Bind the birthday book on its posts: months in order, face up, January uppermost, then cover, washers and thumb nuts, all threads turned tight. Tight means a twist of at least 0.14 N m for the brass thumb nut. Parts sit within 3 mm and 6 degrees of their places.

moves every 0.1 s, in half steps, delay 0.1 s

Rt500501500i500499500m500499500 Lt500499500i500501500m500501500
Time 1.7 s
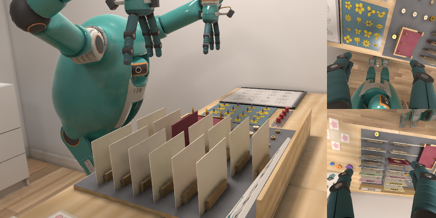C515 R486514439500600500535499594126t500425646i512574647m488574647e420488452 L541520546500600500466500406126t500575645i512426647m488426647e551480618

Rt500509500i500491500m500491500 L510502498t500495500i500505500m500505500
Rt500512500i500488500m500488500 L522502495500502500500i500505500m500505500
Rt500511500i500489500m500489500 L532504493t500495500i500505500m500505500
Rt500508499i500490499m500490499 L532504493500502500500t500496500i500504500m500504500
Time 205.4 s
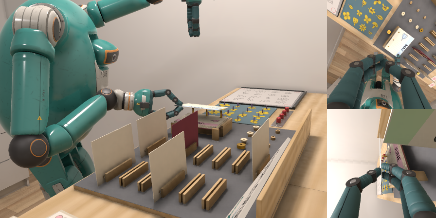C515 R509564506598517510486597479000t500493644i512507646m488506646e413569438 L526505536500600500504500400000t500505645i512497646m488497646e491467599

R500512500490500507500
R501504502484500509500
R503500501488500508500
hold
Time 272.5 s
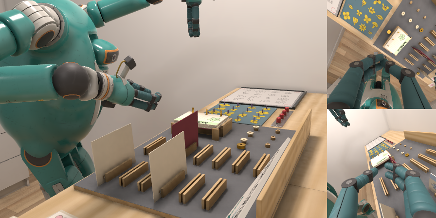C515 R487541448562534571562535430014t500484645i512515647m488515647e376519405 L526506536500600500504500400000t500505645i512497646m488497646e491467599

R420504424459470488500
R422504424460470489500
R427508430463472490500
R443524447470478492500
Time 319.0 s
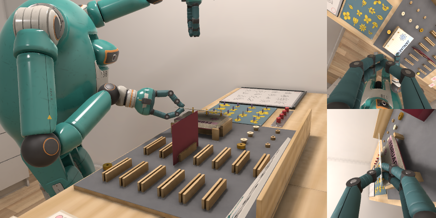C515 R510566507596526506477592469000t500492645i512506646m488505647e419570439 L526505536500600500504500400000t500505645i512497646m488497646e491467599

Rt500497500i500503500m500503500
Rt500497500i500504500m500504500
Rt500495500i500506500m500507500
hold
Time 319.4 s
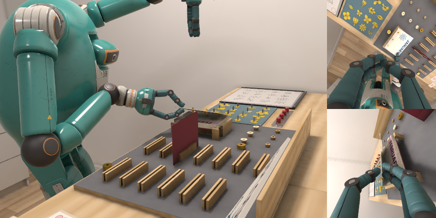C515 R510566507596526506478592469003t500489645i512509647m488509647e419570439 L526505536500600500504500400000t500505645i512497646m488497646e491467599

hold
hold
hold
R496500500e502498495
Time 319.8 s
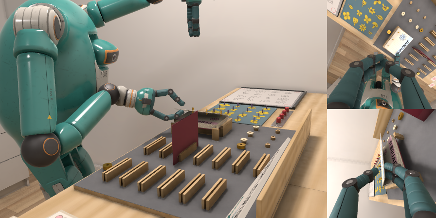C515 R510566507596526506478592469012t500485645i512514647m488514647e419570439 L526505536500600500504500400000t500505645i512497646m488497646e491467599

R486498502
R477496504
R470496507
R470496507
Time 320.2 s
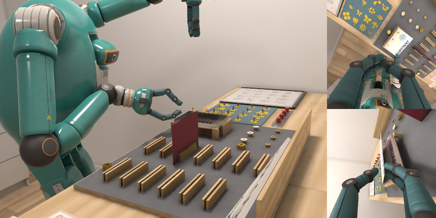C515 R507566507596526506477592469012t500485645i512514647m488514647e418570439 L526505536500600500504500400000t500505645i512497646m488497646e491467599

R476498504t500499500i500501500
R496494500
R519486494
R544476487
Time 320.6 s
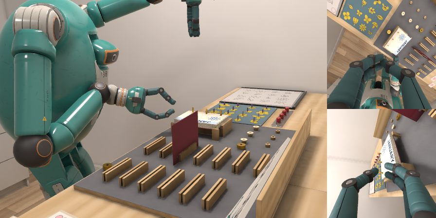C515 R503565508596526506477592469013t500484645i512515647m488514647e415570440 L526505536500600500504500400000t500505645i512497646m488497646e491467599

R564466482
R577458481e577484487
R586452481497498499500e587476485
R575448477491488491500e570462462
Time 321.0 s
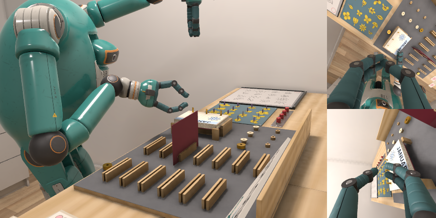C515 R516558504597525506478592469014t500484645i512515647m488514647e427568438 L526505536500600500504500400000t500505645i512497646m488497646e491467599

R552452470484478483500e541442425
R531456462478470479500e514422399
R512460457472464477500e491406392
R496472453469462479500
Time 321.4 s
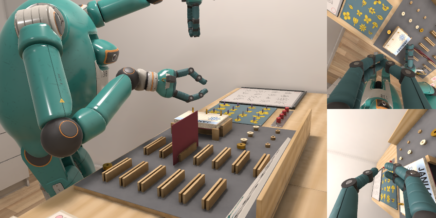C515 R528546498597516518493590457014t500484645i512515647m488514647e438556424 L526505536500600500504500400000t500505645i512497646m488497646e491467599

R489480450466462483500
R484488446465464485500e471358412
R479494444462464489500e472348427
R475498441460464489500e460366450
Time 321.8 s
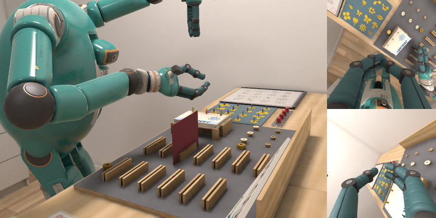C515 R527541488590511542520575437014t500484645i512515647m488514647e432529402 L526505536500600500504500400000t500505645i512497646m488497646e491467599

R474500442461464491500e447402469
R469502442459464492500
R469506442459466492500
R470506439457466493500
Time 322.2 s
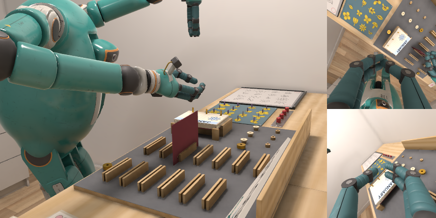C515 R520541475577521560543552426014t500484645i512515647m488514647e421507394 L526505536500600500504500400000t500505645i512497646m488497646e491467599

R470504439457466493500
R469502441459466492500
R469502441460466494500
R469504441460466494500
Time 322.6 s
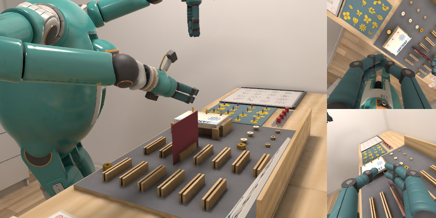C515 R513542462562538569565525428014t500484645i512515647m488514647e409505393 L526505536500600500504500400000t500505645i512497646m488497646e491467599

R469504441459466492500
R472514449464470494500e493480499
R477530460470474496500
R487538475481484497500
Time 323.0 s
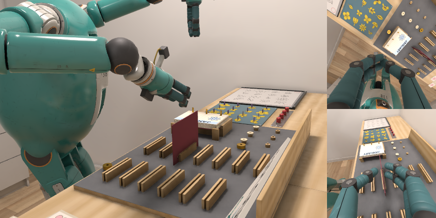C515 R506544449548556568581501442014t500484645i512515647m488514647e406502393 L526505536500600500504500400000t500505645i512497646m488497646e491467599

R495536489493494499500
R499526498
hold
R500502500
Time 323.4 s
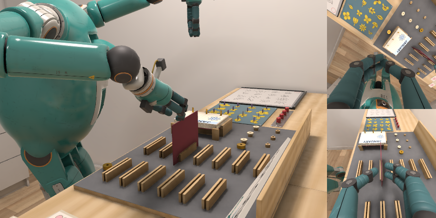C515 R504552446543561566586495448014t500484645i512515647m488514647e406503393 L526505536500600500504500400000t500505645i512497646m488497646e491467599

hold
hold
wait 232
R503512501501500502500
R504524500502500505500
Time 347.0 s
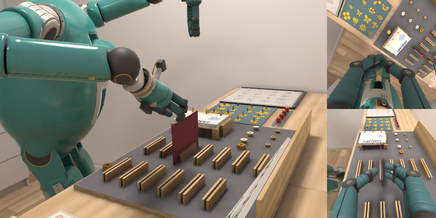C515 R504552446543561566585496448014t500484645i512515647m488514647e406503394 L526505536500600500504500400000t500505645i512497646m488497646e491467599

R504530498502500505500
R504530498502500505500
R502528499
R500522500t500504500i500495500m500495500
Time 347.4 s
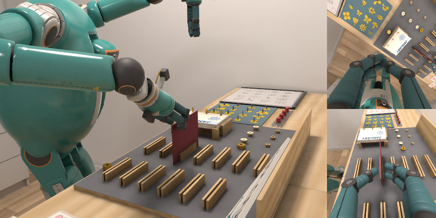C515 R505558446541562567585500448014t500484645i512515647m488514647e409506394 L526505536500600500504500400000t500505645i512497646m488497646e491467599

R500512500m500494500
Rt500504500i500495500
Rt500504501i500494500m500494500
R500500500t500504501i500495500m500494500
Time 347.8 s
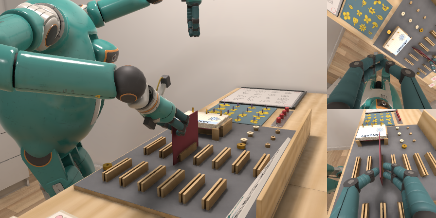C515 R505561446541562567585500448005t500488645i512510647m488509647e409508394 L526505536500600500504500400000t500505645i512497646m488497646e491467599

Rt500505500i500494500
Rt500503499i500498499m500497499
Rt500508496i500495497m500494497
Rt500513493i500491495m500490494
Rt500514492i500490495m500489494
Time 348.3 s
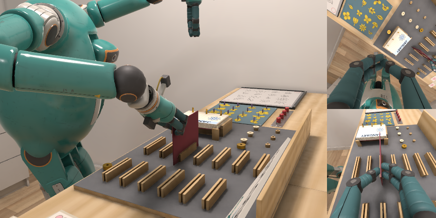C515 R505561446541562567585500448000t500490646i512507647m488506647e409508394 L526505536500600500504500400000t500505645i512497646m488497646e491467599

R500498500t500514493i500489495m500488494
R500484500m500488495e504486498
R500466500e500476496
R500444500e496470500
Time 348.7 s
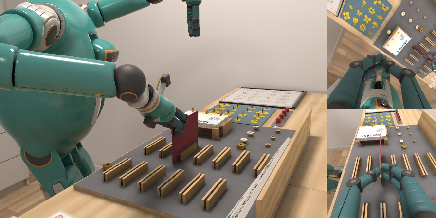C515 R505560446541562567585500448000t500492645i512506646m488506646e410506394 L526505536500600500504500400000t500505645i512497646m488497646e491467599

R500426500e493466499
R500410500e493464499
R501404502503500501500e496472500
R509404509509504500500e500478500
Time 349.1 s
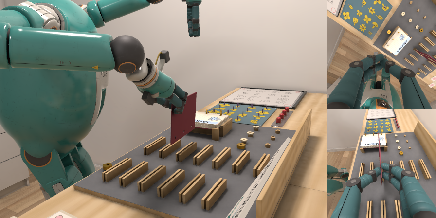C515 R505544446541562567585500448000t500492645i512506646m488506647e408499393 L526506536500600500504500400000t500505645i512497646m488497646e491467599

R514420522517510503500
R527450540528516505500
R536482556540524506500
R541502561545528506500
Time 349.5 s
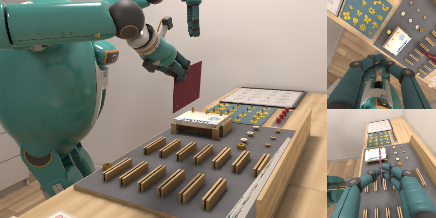C515 R508527451544554571581509443000t500492645i512506646m488506647e409496393 L526505536500600500504500400000t500505645i512497646m488497646e491467599

R541510562545528506500
R540512565545528508500e526556504
R540512565547528507500e529566507
R539512568546528505500
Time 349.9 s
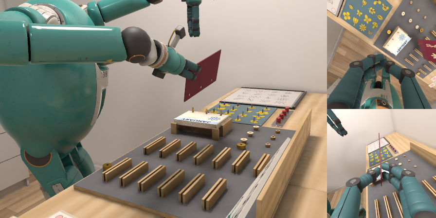C515 R518528465557532575567535434000t500492645i512506646m488506647e415503393 L526505536500600500504500400000t500505645i512497646m488497646e491467599

R539516566543528507500
R536518565544530509500
R531518563544532509500
R523522560543532512500
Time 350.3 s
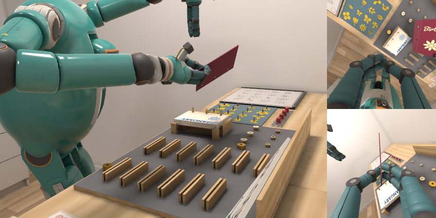C515 R527530479572511569550560438000t500492645i512506646m488506647e424515396 L526506536500600500504500400000t500505645i512497646m488497646e491467599

R517526556539534513500e556554527
R510530552533536516500e553564535
R504534549532538518500e543584551
R496536544531538519500
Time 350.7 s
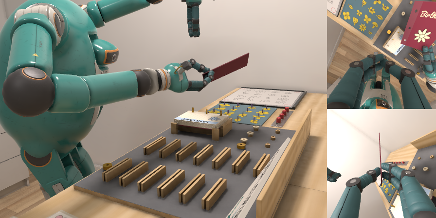C515 R531536491587501550528581449000t500492645i512506646m488506647e436528402 L526506536500600500504500400000t500505645i512497646m488497646e491467599

R488540541528538523500
R482548539527538525500
R475550538524538524500e490610605
R460554533521534521500
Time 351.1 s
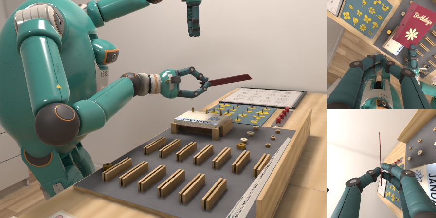C515 R529546500597508524501594465000t500492645i512506646m488506647e440550419 L526505536500600500504500400000t500505645i512497646m488497646e491467599

R444558527516526517500
R434552519510514508500
R434548510
R448536506
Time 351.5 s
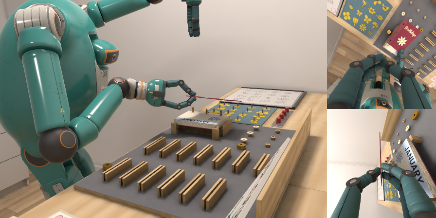C515 R518558505598519507483596478000t500492645i512506646m488506647e430567436 L526505536500600500504500400000t500505645i512497646m488497646e491467599

R468522506
R486510502
R496504500
R500500500
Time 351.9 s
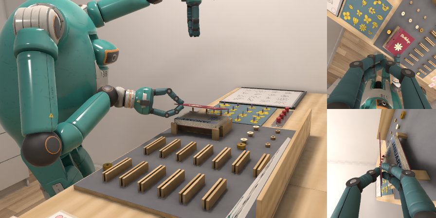C515 R509564506598519507483596478000t500492645i512506646m488506647e421568436 L526505536500600500504500400000t500505645i512497646m488497646e491467599

hold
hold
hold
hold
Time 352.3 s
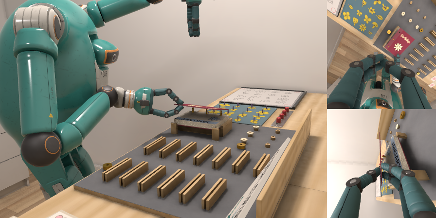C515 R509564506598519507483596478000t500492645i512506646m488506647e421568436 L526505536500600500504500400000t500505645i512497646m488497646e491467599

hold
hold
hold
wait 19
R500504496501498497500
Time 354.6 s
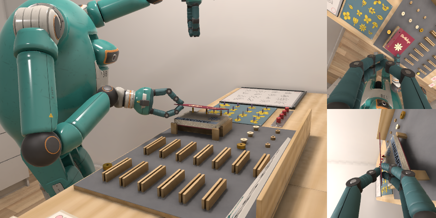C515 R509564506598519507483596478000t500492645i512506646m488506647e421568436 L526505536500600500504500400000t500505645i512497646m488497646e491467599

R499508494502494495500
R500510496503494497500
R499508498
hold
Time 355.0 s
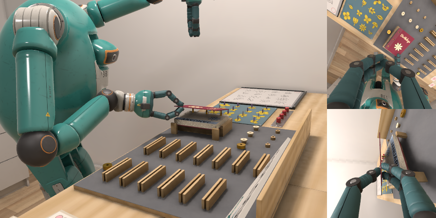C515 R510565506598516510486597479000t500492645i512506646m488506647e420567433 L526505536500600500504500400000t500505645i512497646m488497646e491467599

hold
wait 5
Rt500513494i500490496m500487494
hold
hold
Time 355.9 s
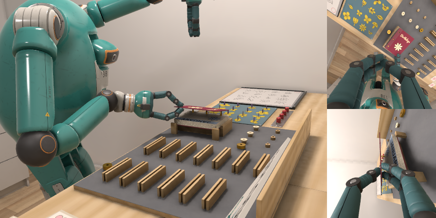C515 R509565506598516510486597479000t500492645i512506646m488506647e420567433 L526505536500600500504500400000t500505645i512497646m488497646e491467599

hold
hold
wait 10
R500502500494500501500
R501502502488500503500
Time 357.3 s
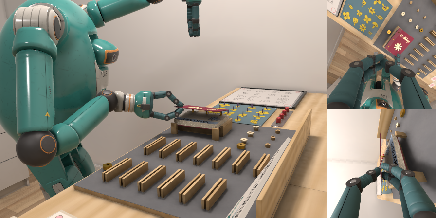C515 R509565506598516510486597478000t500491645i512506646m488505647e420567433 L526505536500600500504500400000t500505645i512497646m488497646e491467599

R502502504487500506500
R502500504489500505500
R501500502493500503500
R500500500
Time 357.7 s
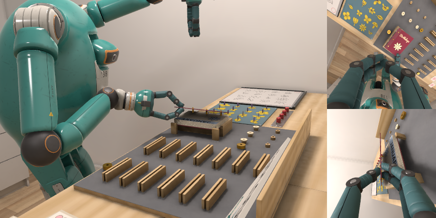C515 R510566506597521509483594469000t500491645i512506646m488505647e422567434 L526505536500600500504500400000t500505645i512497646m488497646e491467599

hold
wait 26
Rt500513494m500489495
Rt500506497i500495498m500495497
Rt500499500i500501500m500501500
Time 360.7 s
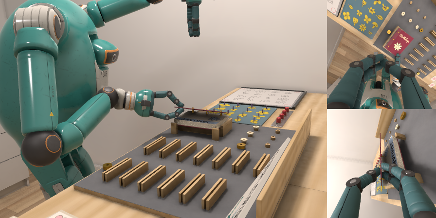C515 R510566506597521508482594469000t500491645i512506647m488506647e422567434 L526505536500600500504500400000t500505645i512497646m488497646e491467599

Rt500498500i500502500m500502500
Rt500498500i500503500m500503500
Rt500497500i500504500m500503500
Rt500495500i500506500m500507500
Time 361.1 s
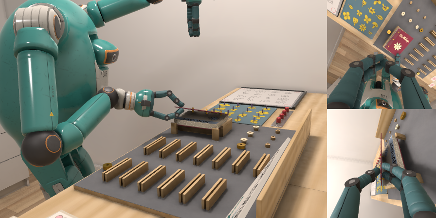C515 R510566506597521508482594469003t500489646i512509647m488508647e422567434 L526505536500600500504500400000t500505645i512497646m488497646e491467599

Rt500496500
hold
hold
Rm500504501
